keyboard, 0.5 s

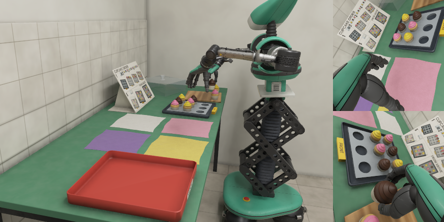R 320 445 2046, 0 100 1, -86 0 -51, 46, tips 14 14 124, 24 76 125, 7 74 125, -10 41 62, -22 40 56. L 180 351 1512, 0 100 -1, 52 -1 -85, 96, tips 15 12 123, 21 -106 124, 4 -106 125, -13 -107 122, -28 -104 102. Base. Camera 585, 1 30 95, 100 -2 0

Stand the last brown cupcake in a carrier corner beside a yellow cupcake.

R> a39 s101 x15
